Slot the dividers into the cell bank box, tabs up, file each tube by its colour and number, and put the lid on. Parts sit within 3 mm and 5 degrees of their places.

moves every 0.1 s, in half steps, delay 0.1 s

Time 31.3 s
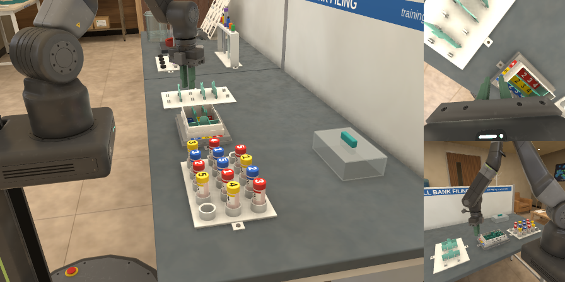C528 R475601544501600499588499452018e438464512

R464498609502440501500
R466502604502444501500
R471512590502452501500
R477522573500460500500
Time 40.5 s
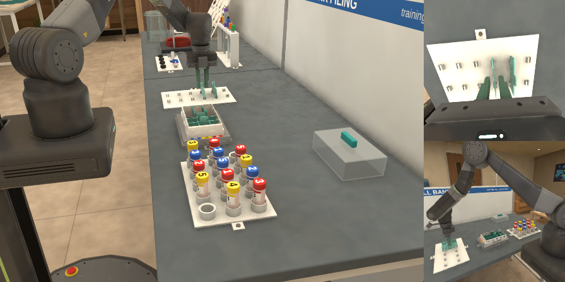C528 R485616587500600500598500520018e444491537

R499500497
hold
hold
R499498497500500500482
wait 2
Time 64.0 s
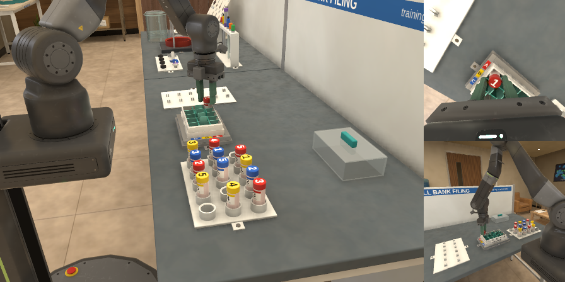C528 R492608527500600500584500445035e452468508

R498446481
R498452457
R498474424
R496492396
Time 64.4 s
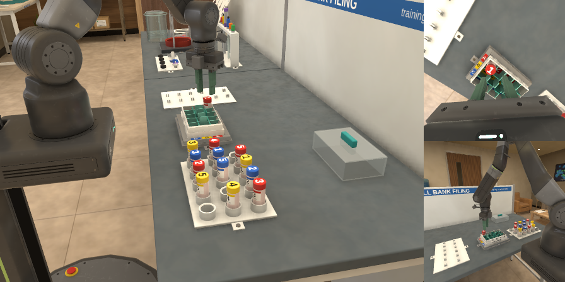C528 R492599521501600500584500445035e448462500

R496496378
R497498370
R496500368
R496500368
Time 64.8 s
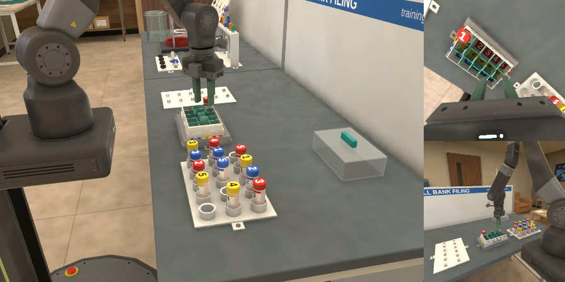C528 R491598495500600501584500445035e450457488

R496498368
R496498368
R496500368
R495500369
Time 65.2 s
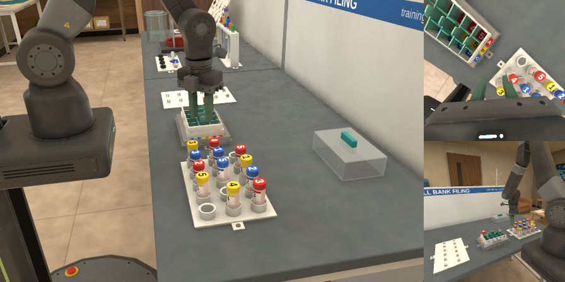C528 R491598467500600501584500445035e453455473

R497500370
R497500379
R497504395
R499514418
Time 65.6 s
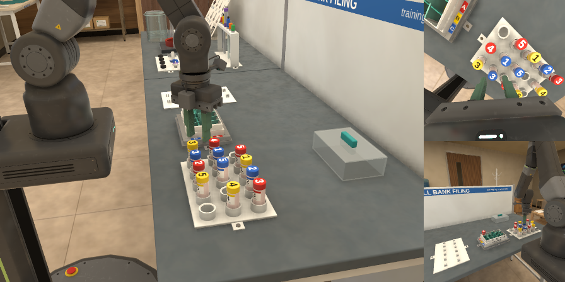C528 R490598440500600501584500445035e456455457

R499530442
R501544465
R501550485
R500542496
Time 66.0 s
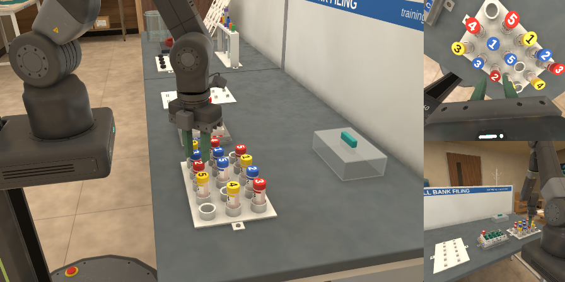C528 R490606429500600501584500445035e463459448

R498526499
R498512499
hold
hold
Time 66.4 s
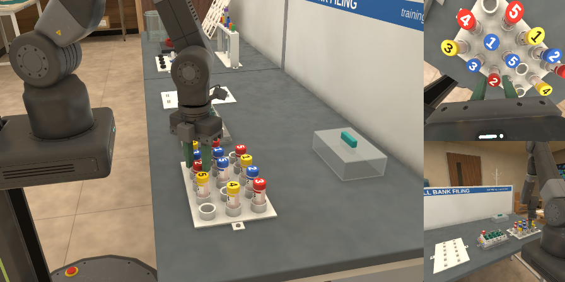C528 R490611428500600500584500445035e470464447

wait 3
R498500504
hold
R498498504
hold
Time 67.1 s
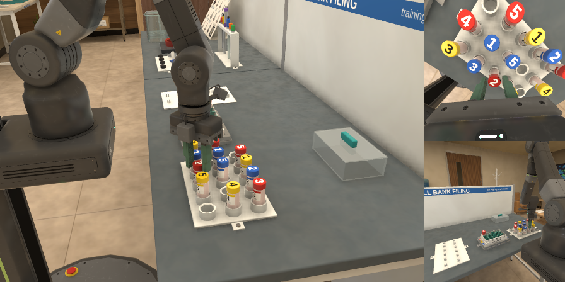C528 R490611429500600500584500445035e470464447

hold
R498500499500500500486
hold
hold
hold
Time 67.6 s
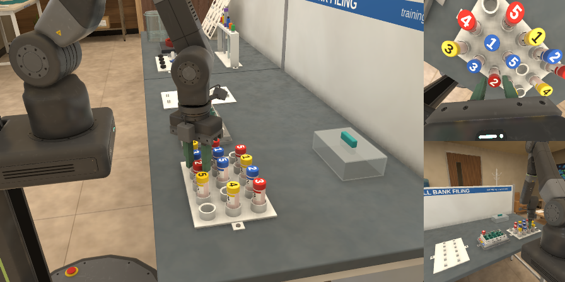C528 R490611429500600500584500445033e470464447

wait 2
R497496501
R497484501
R499468502
R499438502
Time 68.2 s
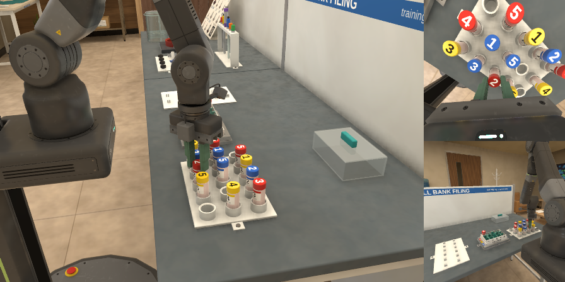C528 R490610429500600500584500445026e469463447

R498414504
R497406516
R499412535
R501434567
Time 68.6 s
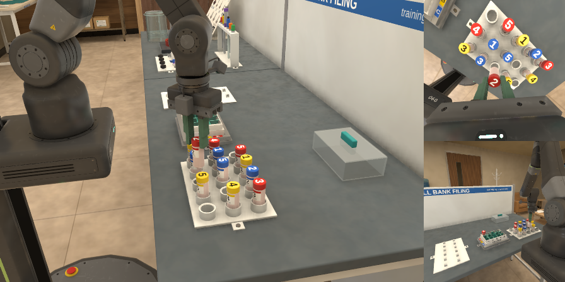C528 R490596429501600500584500445026e452453450

R503458597
R504480617
R505494624
R504500628
